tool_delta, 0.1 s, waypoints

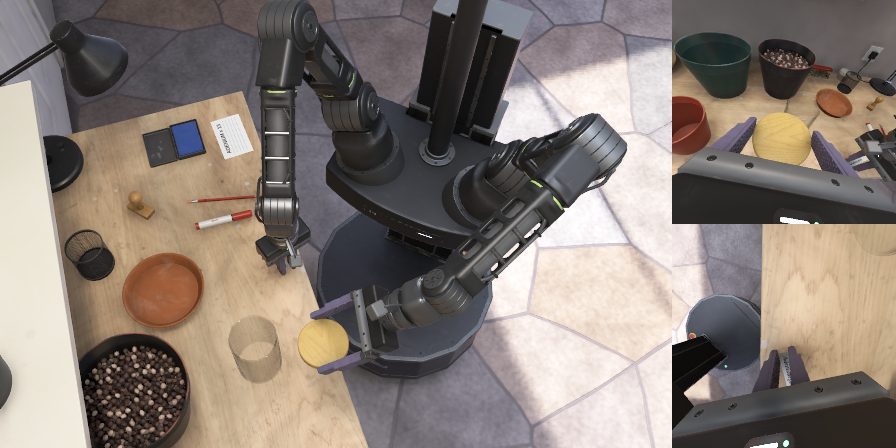R -99 1353 650, 0 100 0, -81 0 -58, 17. L -14 1146 398, -77 62 -11, -14 0 99, 92. Camera 1365, 1 87 49, 100 -1 0

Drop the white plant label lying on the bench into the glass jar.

R517491502500500472497 L500500500500500500490
